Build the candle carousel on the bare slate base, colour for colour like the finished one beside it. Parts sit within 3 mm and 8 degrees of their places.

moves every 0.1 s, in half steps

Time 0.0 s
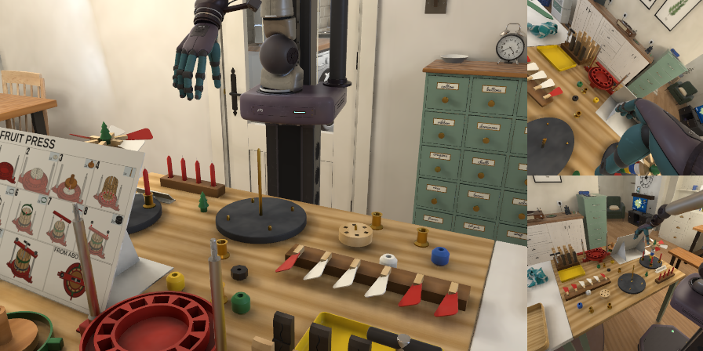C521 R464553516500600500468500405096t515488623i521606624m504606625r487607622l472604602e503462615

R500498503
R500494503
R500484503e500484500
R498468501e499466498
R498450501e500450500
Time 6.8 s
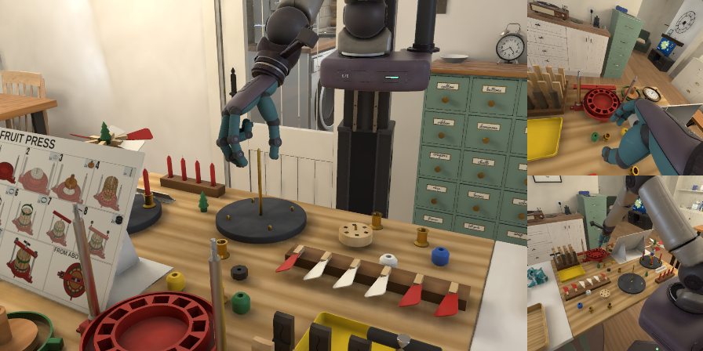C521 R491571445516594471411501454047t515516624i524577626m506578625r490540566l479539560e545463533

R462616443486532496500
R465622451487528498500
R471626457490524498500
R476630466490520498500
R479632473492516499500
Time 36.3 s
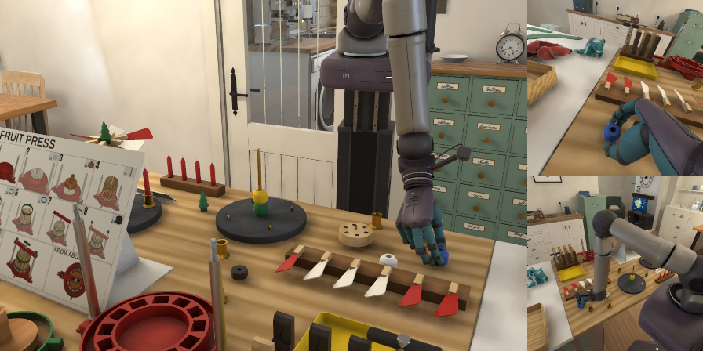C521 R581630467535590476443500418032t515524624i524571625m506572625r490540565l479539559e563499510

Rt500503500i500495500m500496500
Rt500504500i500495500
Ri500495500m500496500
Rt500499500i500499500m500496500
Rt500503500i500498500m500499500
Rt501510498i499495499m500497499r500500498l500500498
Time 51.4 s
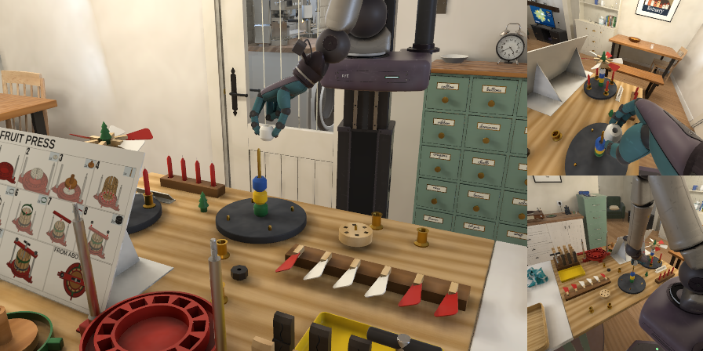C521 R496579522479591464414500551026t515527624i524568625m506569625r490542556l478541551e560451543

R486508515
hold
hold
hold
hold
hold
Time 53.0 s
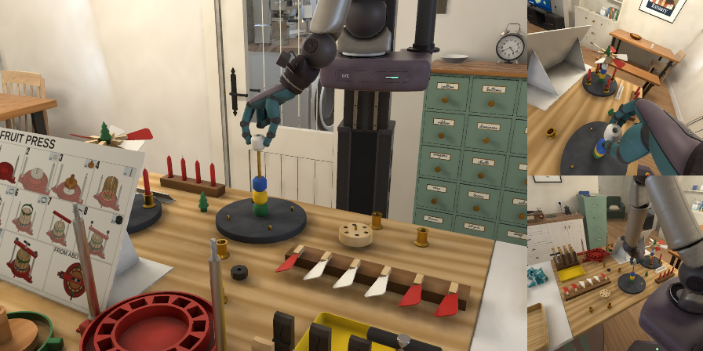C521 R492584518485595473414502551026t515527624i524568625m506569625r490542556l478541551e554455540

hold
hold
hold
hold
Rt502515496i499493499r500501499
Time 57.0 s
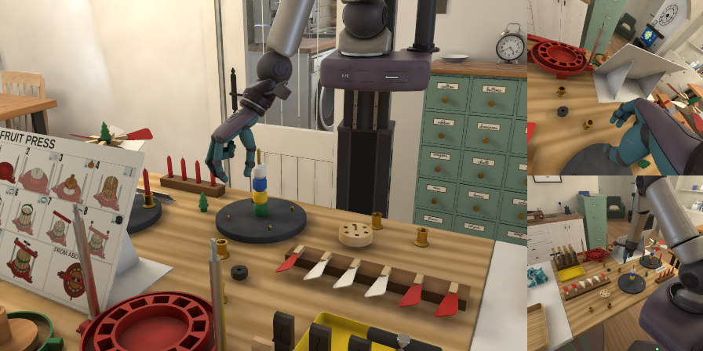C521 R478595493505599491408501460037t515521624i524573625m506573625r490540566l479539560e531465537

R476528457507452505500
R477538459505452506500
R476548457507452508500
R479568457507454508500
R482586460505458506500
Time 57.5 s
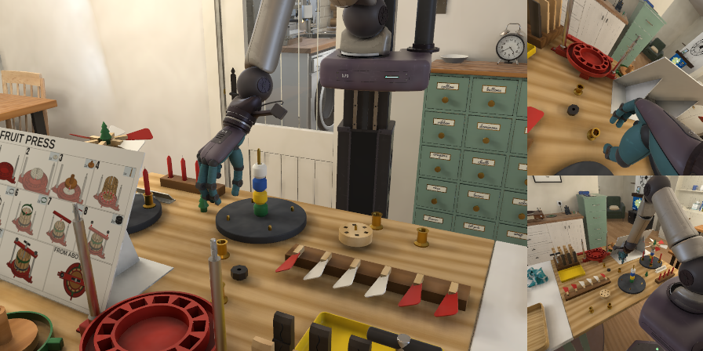C521 R473604484503600498428501431037t515521624i524573625m506573625r490540566l479539560e515474540

R486594472504468505500
R491588484501480504500
R498566494500490503500
R502542499
R501520502
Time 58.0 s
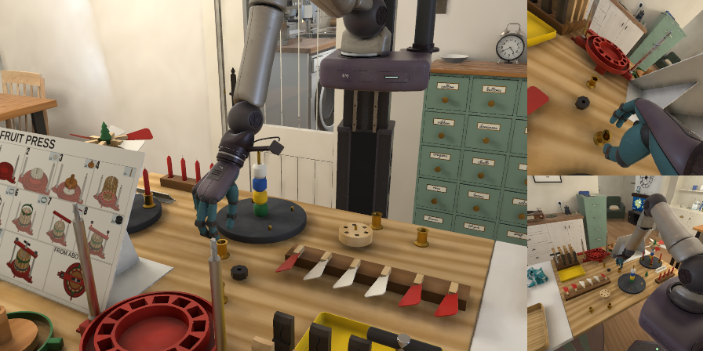C521 R471620480500600500440501420037t515521624i524573625m506573625r490540566l479539560e505490538

hold
hold
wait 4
R503498500
hold
hold
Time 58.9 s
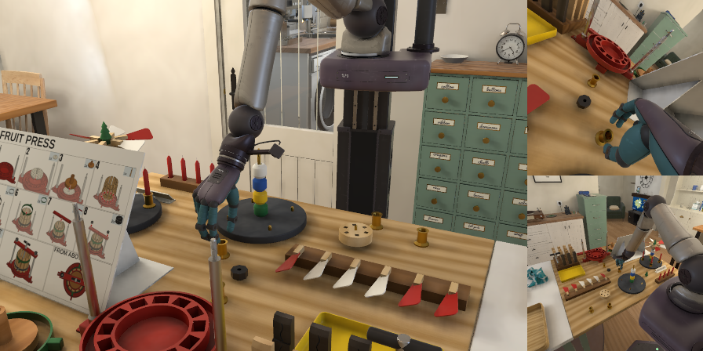C521 R472621480500600500440500420037t515521624i524573625m506573625r490540566l479539560e504491538

hold
R498510501
R497522500t500504500i500496500m500496500
R497536500
R497540500i500496500
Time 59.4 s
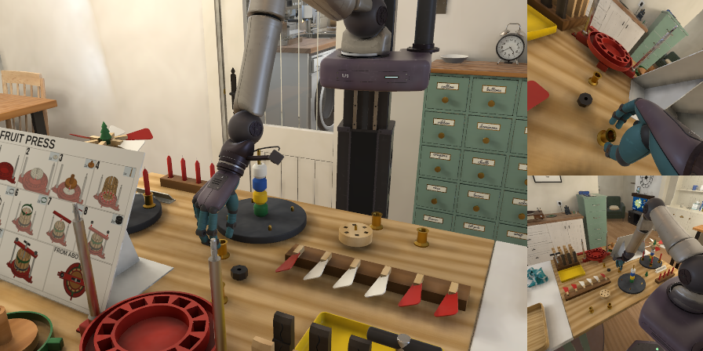C521 R471625479500600500440500420031t515524624i524570625m506570625r490540566l479539560e503494538

R498536501t500501500i499500500m500500501
R498524501t501506499i499497500m500498500r500500498l500500499
R501512502t500502500i500499500m500499500r500500499l501500500
R501504502t501508499i500496500m500496499r500500498l500500498
Rt500501500i500499500m500499500r500500501l501500500
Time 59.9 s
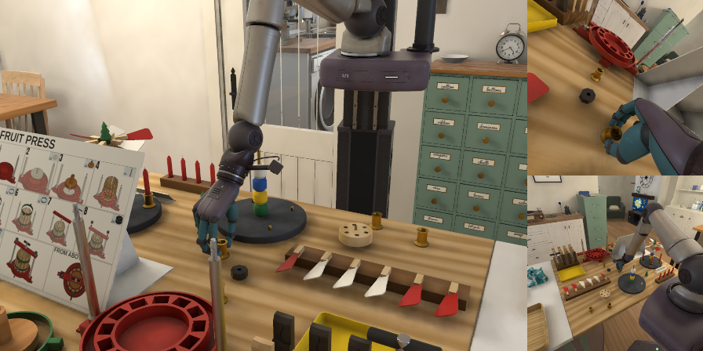C521 R471630479500600500440500420022t516529624i523567625m506567625r490540565l479539559e502498537

Rt500506499i500496499m500496499r500500498l500500498
Rt501510497i500494498m500494498r500500497l500500497
Rt501513496i499493498m500493498l501500497
Rt501511497i499494499m500494499r500500497l501501498
R501496502i499494499m500495499r500500497l501501498
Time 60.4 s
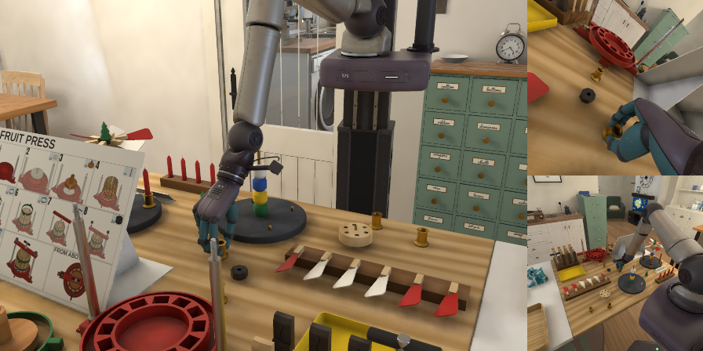C521 R471630479500600500440500420013t516535622i523563624m506563624r490540561l479540555e502499537

R501484502l500500498
R501468504500498500500t500511497i499493498m500494498r500500497l500500498
R501444523498490501500l500500498
R502432546498480501500r500501498l500501498
R503438571498468501500
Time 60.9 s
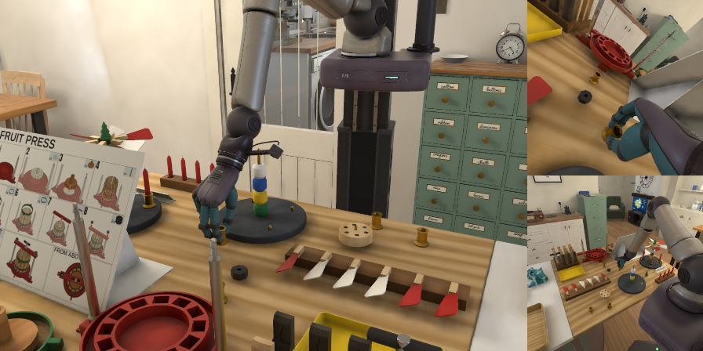C521 R471621483500600500445500416013t515535623i523562625m506563624r491541558l479540552e500492542

R505452585499460498500t501512496i499493498m500493498r499501499l500501499
R505470594499456498500
R504480597499454498500r499501499l500501499
R504488597497454500500
R505494591497454500500
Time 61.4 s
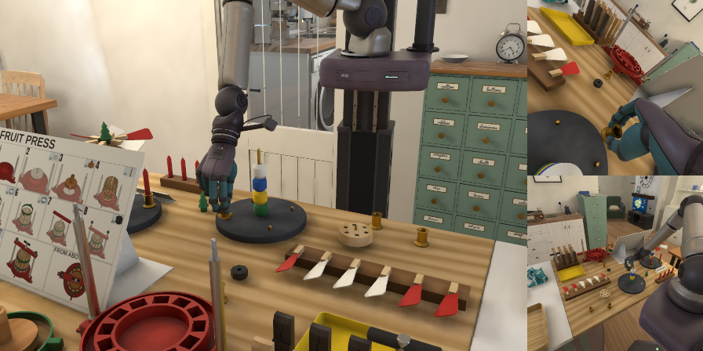C521 R472616503500600499474499403012t515534623i523562625m507562625r490542557l478542551e485490575

R504500578497462500500r500502499
R503508561497470500500
R503514537
R502518517500492500500
hold
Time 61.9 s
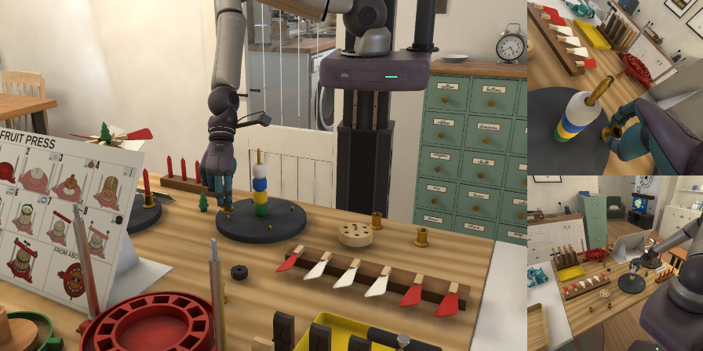C521 R472618513500600498491498400012t515534623i523562625m507562625r490543556l478542551e479500599

hold
hold
R504500502
hold
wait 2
R503504503
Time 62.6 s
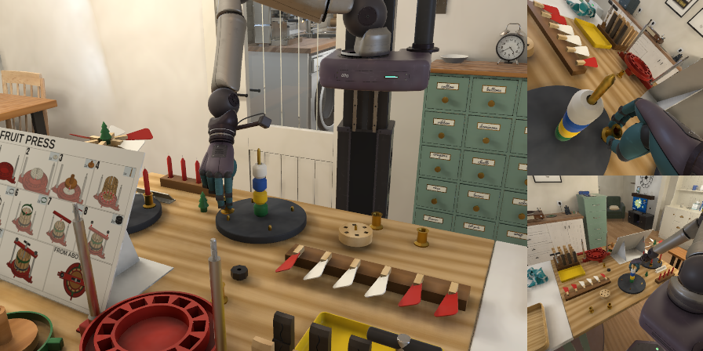C521 R472619513500600498491498400012t515534623i523562625m507562625r490543556l478542551e479501598

R503510503
R503516503
R503516503
R503516500
R501516502t502510497i500495499m499494497
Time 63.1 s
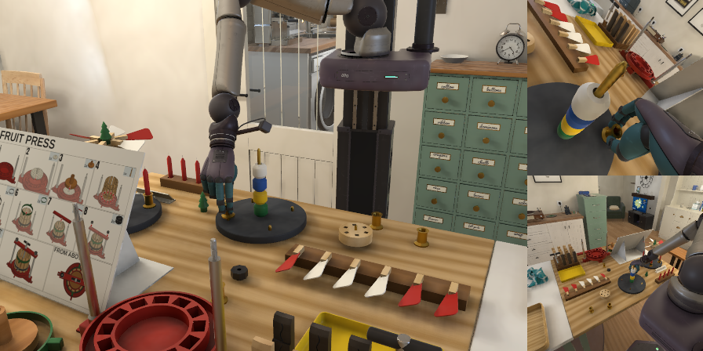C521 R472623513500600498491498400012t515534623i523562625m507562625r490543556l478542551e478503598

R503516500500500503500t502507498i500496499m499495498
R504514502
R504508502
Rt500508498i499495499
R501500502
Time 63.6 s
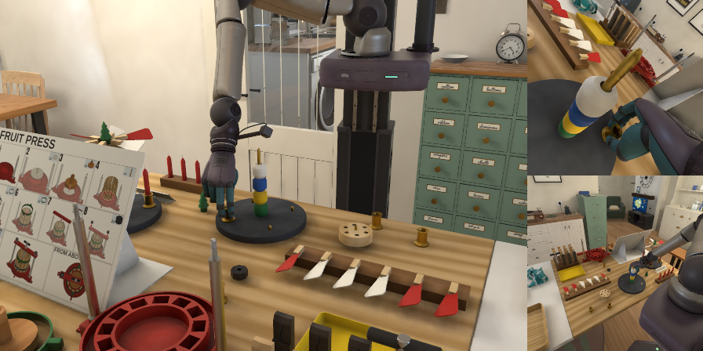C521 R472625513499600498491498400013t516534623i524562625m506562624r490543556l478542551e478505597

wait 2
Rt500506498i499496499m500497499
R501500502500498500500t500502500i500499500m500499500
Rt500499500i500501500m500501500
Rt500497500i500503500m500503500
Rt500495500i500505500m500505500
R503498500t499491500i500508500m500509500r500498503l500498504
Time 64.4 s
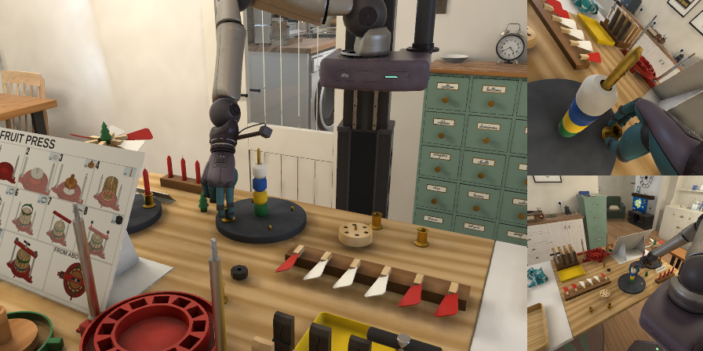C521 R472625513499600498492498400019t516531624i524565625m506565624r490543556l478542551e478506597

R503486500i500506500m500506501r500499503l500499503
R503470500t499493501i500505500m501505501r500498506l501498506
R503450495500502500500t500495501i500503500m501503501r500499503l501500503
R503438485500506500500r500500502l500500503
R502438451500516500500r500500502l500500502
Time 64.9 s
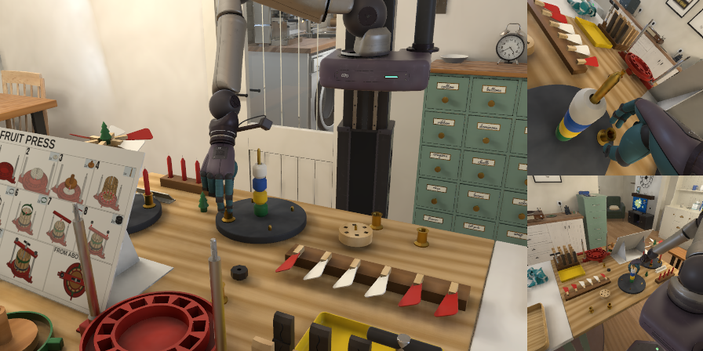C521 R472619512499600498491498400037t515521625i524573625m507573626r490541561l478540556e479500597

R503448415500526500500
R503464384500534500500r500500502
R501476370501540502500r500500502l500500501
R500484365501542502500r500500502
R500488362501542502500l501500501
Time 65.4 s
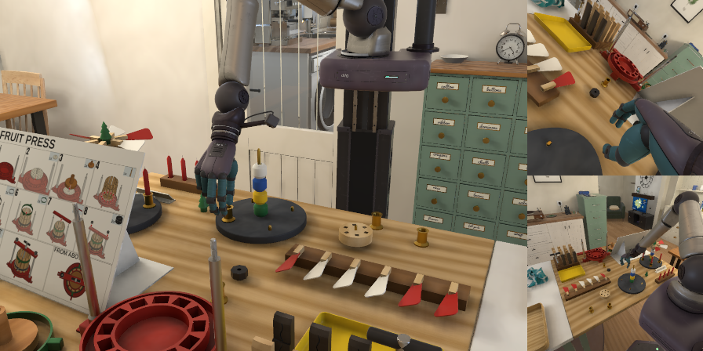C521 R472612490500600499467499405037t515520625i524573625m507573626r490541564l478540559e490486563

R501494364500542500500r500499501
R501498364500542500500r500499501l501499501
R500504365500542500500
R500508365501542502500
R501516367501542502500
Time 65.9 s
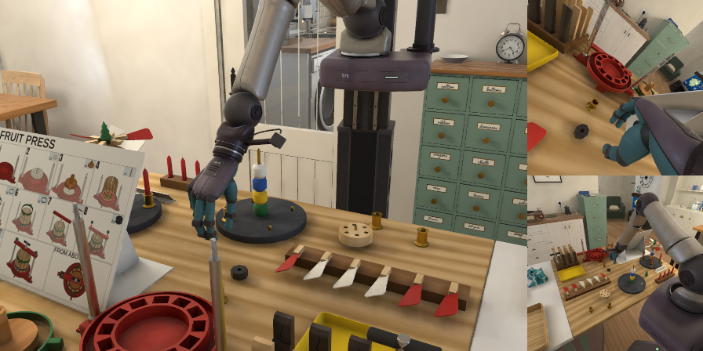C521 R472612461501600500440500420037t515520625i524573625m507573626r490540566l479539560e516489529

R502524371500538503500
R503534394500532503500
R504542422498522501500
R502540459
R500532484500506500500
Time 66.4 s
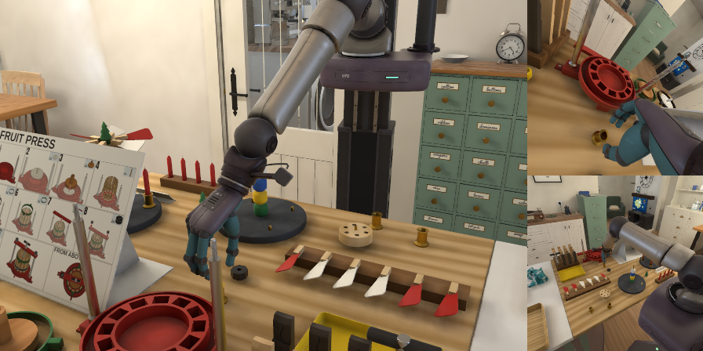C521 R473618440501600499425500434037t515520625i524573625m507573626r490540566l479539560e538511511

R500518500
hold
hold
R498500504
hold
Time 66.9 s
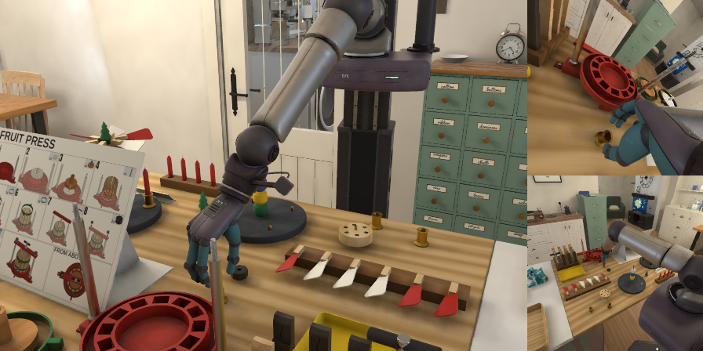C521 R473621439500600500424500435037t515520625i524573625m507573626r490540566l479539560e539514511

hold
hold
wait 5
R498510504
R498524504t500505500i500495500m500495500
R498538504
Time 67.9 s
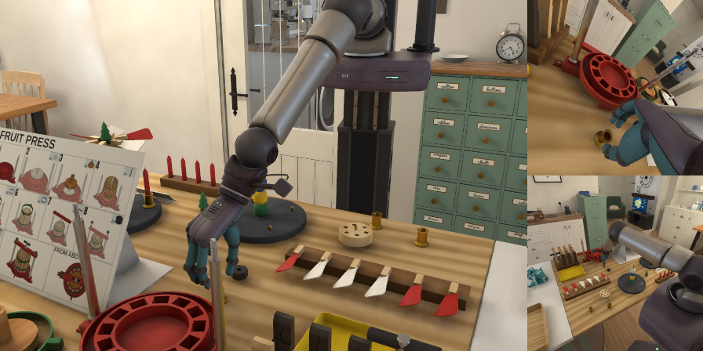C521 R473623440500600500424500435036t516521625i524572625m507572626r490540566l479539560e538515511

R500544503t500503500i500499500m500498500
R498536501t500508498i499497499m500496498r500500499l500500499
R500526503t499501500i500499500m500499500r500500501l500501500
R498512501r500500501
Rr500500501
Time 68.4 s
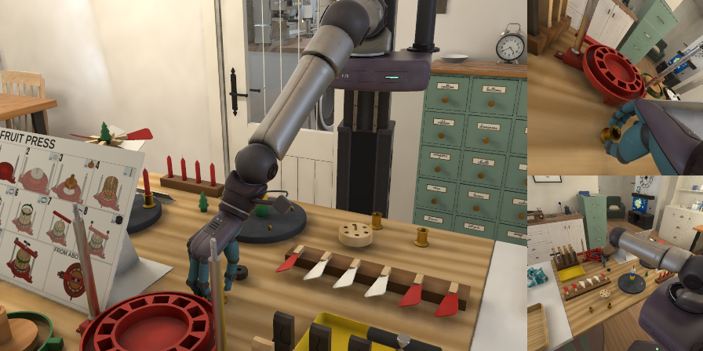C521 R472630440500600500424500435026t515527624i524568625m507568625r490540566l479539560e537522511

Rt500499500
Rt500506500i500494500m500494500l500499500
Ri500489500
Ri500494500m500494500
Rt500505500i500494500m500494500
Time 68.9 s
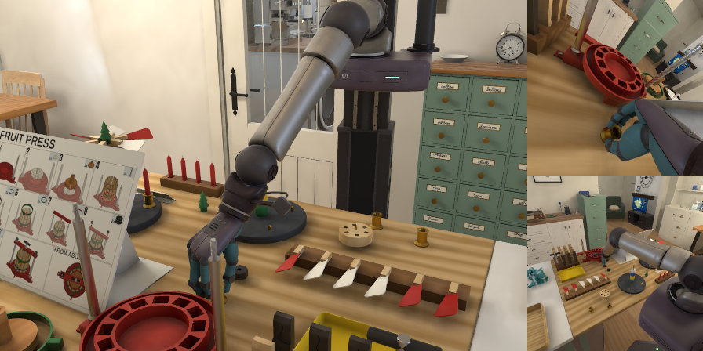C521 R472630440500600500424500435016t515530625i524561626m507562626r490540567l478539560e537522511

Rt501505499i499498499m500498499r500500499
Rt501511497i499495498m499496498r500500497l501501498
R500496503t502514495i498494497m499496497
R500484503t501512496r500500497l501501497
R502470506t502512497i498491498m500494498r500500497
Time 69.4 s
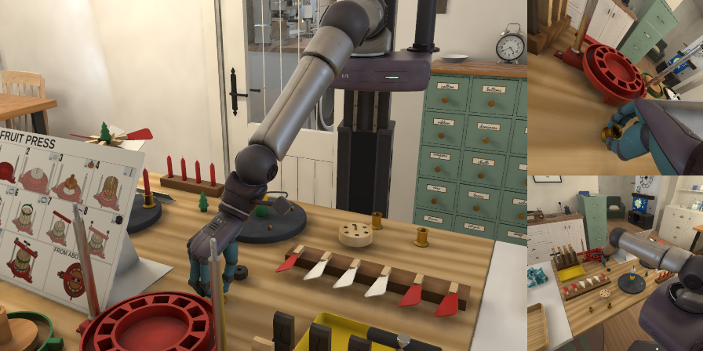C521 R472630440500600500424500435013t515533624i524561625m506560625r490540564l479540558e537522511

R511450525501504502500i499491498r500500497l500500498
R522442550501510502500r500500497l500500498
R534442579500516500500t502514496i499491497r500500497l500500498
R542454601500520500500t502516495i498491497m500494498l500501498
R547468615500522500500t502518494i498490496m500493497r500501497l500501498
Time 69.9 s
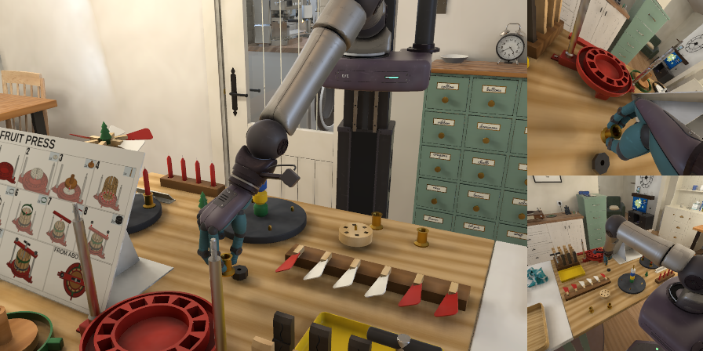C521 R477619450500600500419500441012t514532625i525560626m506560625r490540560l479540554e544505511

R550478618500524500500l500501498
R549484621500524500500t503517494r500501498l500501498
R552490621500524500500r500501498l500501498
R551492623501524502500
R549494621501524502500
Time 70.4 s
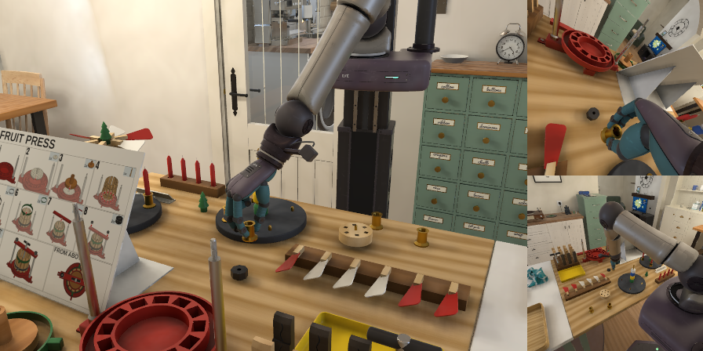C521 R488616476499600499410499456012t514533624i525560625m506560625r490541556l478542551e557492512

R548496617501524502500r499502499
R545502610500522500500
R536506588500518500500
R525512566500514500500e513500500
R514516538e505508496
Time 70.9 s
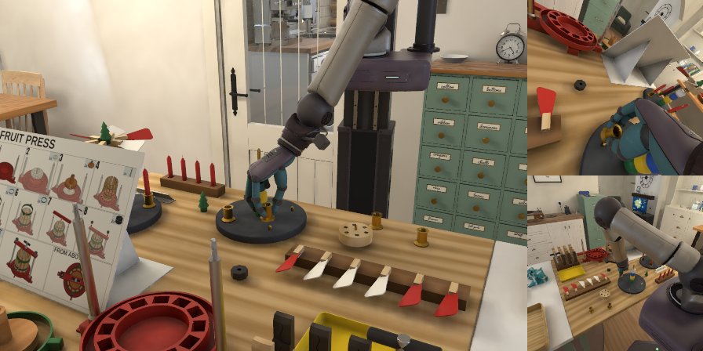C521 R496616496498600499405498470012t514533624i525560625m506560625r490543556l478542551e564488514

R506516519e499512496
R501512507e499512496
Rt505517495i497490497e499506498
hold
Rt504515495i498491497m499494497
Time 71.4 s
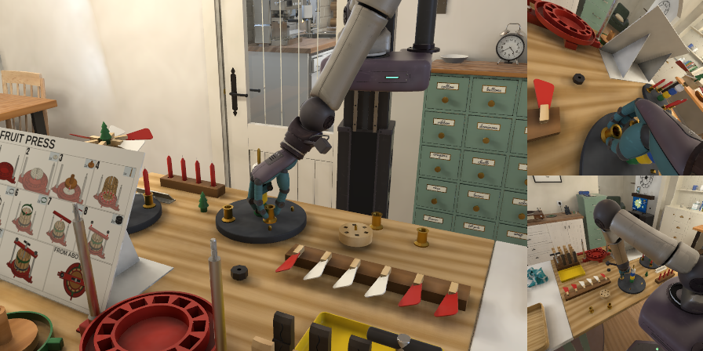C521 R497619499498600500404498471012t515533624i524560626m506560625r490543556l478542551e564490513

R498498501t502512496i498491497m500495498
hold
Rm500496498
hold
hold
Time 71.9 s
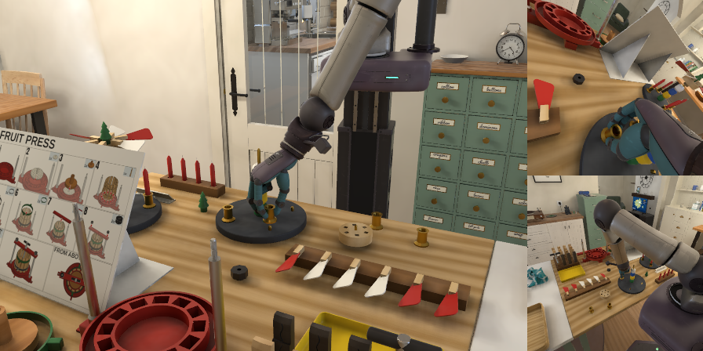C521 R497619498498600500404498471012t515532624i524560626m506560625r490543556l478542551e564490513

R498506501
R498514501
R498518501
R500518503
R500518503
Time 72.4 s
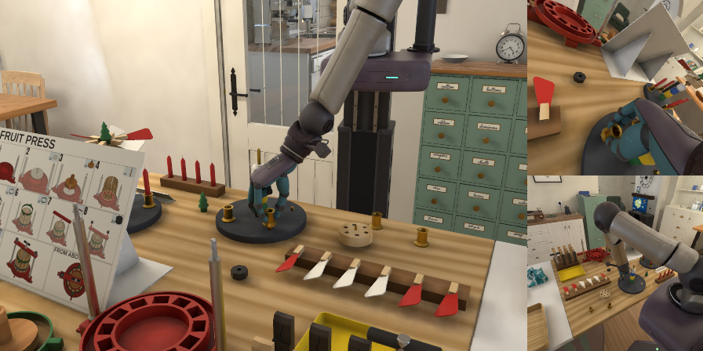C521 R497622498498600500404498471012t515532624i524560626m506560625r490543556l478542551e563492512

R500518503497500500500
R500516503494500500500
R498514504
R498510504
hold
